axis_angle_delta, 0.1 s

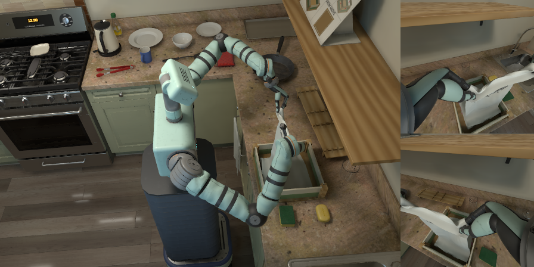R 455 -118 1313, -23 64 -73, 95 0 -30, 0, tips 13 35 105, 18 42 105, 4 39 105. L 454 86 1314, -22 -63 -74, -96 0 29, 0, tips 14 -35 105, 19 -43 106, 5 -40 105. Base. Camera 116 -968 2421, -2 65 -76, 100 -5 -7

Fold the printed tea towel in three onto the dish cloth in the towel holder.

right position: 1.2 0.1 -1.3; rotation: -0.92 -0.39 -0.07 0.3; gripper: 0.0; thumb: 0.3 2.6 -1.3; index: -0.3 -1.9 -0.9; middle: 0.0 -1.0 -0.6
left position: 1.2 0.2 -1.3; rotation: 0.67 0.74 0.01 0.6; thumb: 0.2 -2.7 -1.3; index: -0.4 1.8 -0.9; middle: 0.0 0.8 -0.5
base: 0.0 0.0 0.0
